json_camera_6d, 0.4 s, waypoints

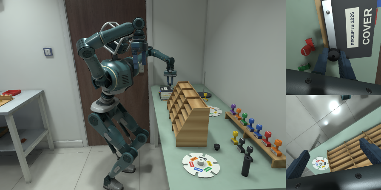R -15 -166 1008, 4 94 33, 35 -33 88, 110. L 251 -104 1696, 5 94 33, -94 -7 34, 23. Base. Camera 594, -4 -94 -33
{"right": {"position": [-0.015, -0.166, 1.008], "rotation": [-0.937, -0.080, 0.339, 0.346, -0.327, 0.880], "gripper": 0.110}, "left": {"position": [0.251, -0.104, 1.696], "rotation": [-0.345, 0.326, -0.880, -0.937, -0.074, 0.340], "gripper": 0.023}, "base": [0.000, 0.000, 0.000]}

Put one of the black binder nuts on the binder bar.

{"right": {"position": [-0.014, -0.166, 1.008], "rotation": [-0.937, -0.080, 0.339, 0.346, -0.327, 0.880], "gripper": 0.110}, "left": {"position": [0.252, -0.103, 1.696], "rotation": [-0.945, 0.151, -0.291, -0.324, -0.298, 0.898], "gripper": 0.000}, "base": [0.000, 0.000, 0.000]}
